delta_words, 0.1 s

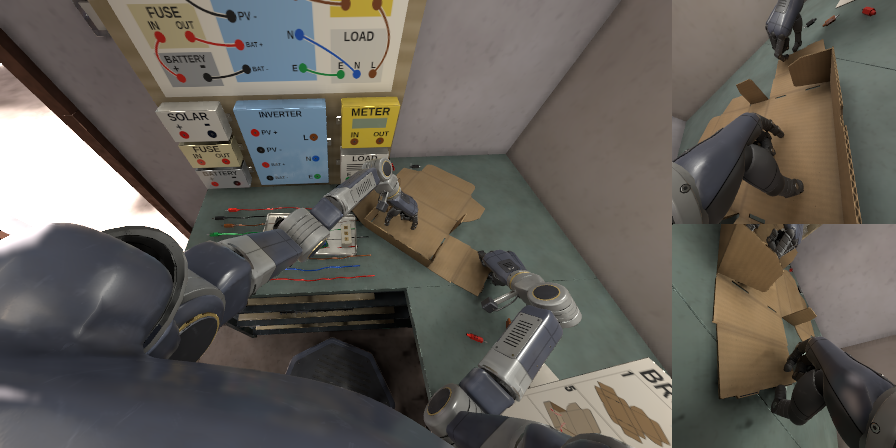R 467 650 276, 32 92 22, -25 -14 96, 12, tips 17 27 108, 18 64 108, 6 44 74, -10 40 66, -21 39 60. L 223 648 443, -1 100 -5, -98 0 19, 49, tips 15 -4 125, 15 -93 126, 7 -44 73, -10 -41 64, -21 -40 58. Base. Head 20 55. Camera 664, 0 82 57, 100 0 0

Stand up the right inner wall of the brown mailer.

R left 7 up 13 away 6 tipaway 0 close 2t502503498i500500500m500500500r500500500l500500500 L left 5 down 16 near 2 tipnear 1 open 6t501505499i500498500m500500500r500500500l500500499 B500500500
